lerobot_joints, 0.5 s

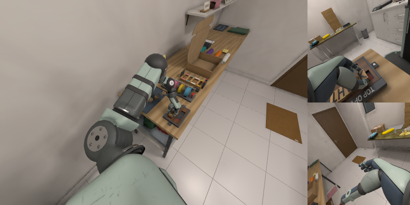R joints 158 69 68 142 73 14 68, 460 -226 385, 68 65 -33, 61 -75 -24, 81, tips 13 -10 103, 18 89 104, 3 90 105, -11 90 102. L joints 111 20 -20 77 -67 -47 -55, 432 260 38, -39 -6 -92, -17 99 1, 14, tips 13 -20 104, 13 -57 105, 6 -37 53, -9 -36 47. Torso joints 695. Base. Head 49 51. Camera 103 57 622, 40 47 -78, 76 -65 0
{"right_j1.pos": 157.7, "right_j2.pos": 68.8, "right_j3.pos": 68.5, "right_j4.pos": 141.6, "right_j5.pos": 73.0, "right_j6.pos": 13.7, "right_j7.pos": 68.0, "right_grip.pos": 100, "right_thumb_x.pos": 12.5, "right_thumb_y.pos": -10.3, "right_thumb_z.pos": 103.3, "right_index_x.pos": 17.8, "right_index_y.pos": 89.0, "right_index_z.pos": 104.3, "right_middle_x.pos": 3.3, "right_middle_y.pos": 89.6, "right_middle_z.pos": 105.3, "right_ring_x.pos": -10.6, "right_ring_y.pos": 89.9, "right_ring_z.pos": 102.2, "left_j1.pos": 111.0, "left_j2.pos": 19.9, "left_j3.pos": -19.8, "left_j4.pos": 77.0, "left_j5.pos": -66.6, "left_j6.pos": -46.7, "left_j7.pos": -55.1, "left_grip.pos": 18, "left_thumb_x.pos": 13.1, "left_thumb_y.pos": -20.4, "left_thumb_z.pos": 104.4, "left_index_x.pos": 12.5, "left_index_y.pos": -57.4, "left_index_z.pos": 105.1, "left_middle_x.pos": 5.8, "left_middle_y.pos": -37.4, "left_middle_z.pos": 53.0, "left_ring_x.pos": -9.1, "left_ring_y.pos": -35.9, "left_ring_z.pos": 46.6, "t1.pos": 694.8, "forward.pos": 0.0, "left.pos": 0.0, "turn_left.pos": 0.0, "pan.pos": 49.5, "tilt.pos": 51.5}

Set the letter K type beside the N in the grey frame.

{"right_j1.pos": 157.7, "right_j2.pos": 68.8, "right_j3.pos": 68.5, "right_j4.pos": 141.6, "right_j5.pos": 73.0, "right_j6.pos": 13.7, "right_j7.pos": 68.0, "right_grip.pos": 100, "right_thumb_x.pos": 12.5, "right_thumb_y.pos": -10.3, "right_thumb_z.pos": 103.3, "right_index_x.pos": 17.8, "right_index_y.pos": 89.0, "right_index_z.pos": 104.3, "right_middle_x.pos": 3.3, "right_middle_y.pos": 89.6, "right_middle_z.pos": 105.3, "right_ring_x.pos": -10.6, "right_ring_y.pos": 89.9, "right_ring_z.pos": 102.2, "left_j1.pos": 109.3, "left_j2.pos": 20.6, "left_j3.pos": -18.3, "left_j4.pos": 74.5, "left_j5.pos": -66.3, "left_j6.pos": -47.3, "left_j7.pos": -54.4, "left_grip.pos": 0, "left_thumb_x.pos": 13.9, "left_thumb_y.pos": -36.7, "left_thumb_z.pos": 99.5, "left_index_x.pos": 14.9, "left_index_y.pos": -41.6, "left_index_z.pos": 100.2, "left_middle_x.pos": 5.8, "left_middle_y.pos": -37.0, "left_middle_z.pos": 53.2, "left_ring_x.pos": -8.6, "left_ring_y.pos": -35.4, "left_ring_z.pos": 46.9, "t1.pos": 694.7, "forward.pos": 0.1, "left.pos": -0.2, "turn_left.pos": 0.0, "pan.pos": 49.5, "tilt.pos": 51.4}
